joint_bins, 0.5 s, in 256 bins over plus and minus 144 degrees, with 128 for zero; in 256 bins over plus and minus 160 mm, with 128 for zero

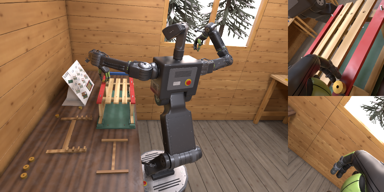R joints 84 77 -28 114 84 -115 38, 360 -403 479, 0 0 -100, 98 -18 0, 34, tips 15 22 125, 24 71 126, 6 72 126, -10 40 66, -22 39 60. L joints 101 55 -113 62 129 -105 -132, 442 407 219, 1 0 -100, 73 68 1, 30, tips 15 -24 124, 24 -69 125, 7 -70 126, -10 -40 66, -22 -39 59. Torso joints 457. Base. Camera -916 617 831, 80 -35 -48, -36 -93 7

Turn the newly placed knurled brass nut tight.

128 128 128 128 128 128 128 92 128 128 128 128 128 128 128 128 128 128 128 128 128 128 128 134 146 126 147 128 158 175 81 128 128 128 128 128 128 128 128 128 128 128 128 128 128 128 129 128 128 128
